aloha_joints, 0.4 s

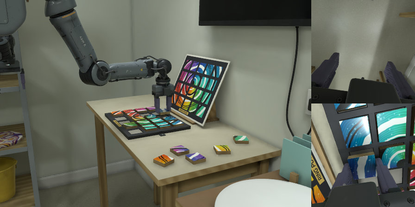R joints 6 19 65 73 38 -94 76, 176 -723 848, 0 0 -100, 0 100 0, 49. L joints 27 -12 -48 81 35 -112 14, 457 -78 967, 0 0 -100, 0 -100 0, 94. Torso joints 610. Base. Camera -1032 -129 1246, 88 -40 -26, -42 -91 -1
[0.470, -0.207, -0.832, 1.415, 0.614, -1.947, 0.250, 1.00, 0.099, 0.340, 1.138, 1.278, 0.655, -1.645, 1.329, 0.52, 0.610, 0.000, 0.000, 0.000]

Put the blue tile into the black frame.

[0.471, -0.207, -0.832, 1.416, 0.614, -1.947, 0.250, 1.00, 0.125, 0.322, 1.185, 1.237, 0.579, -1.579, 1.361, 0.46, 0.610, 0.000, 0.000, 0.000]
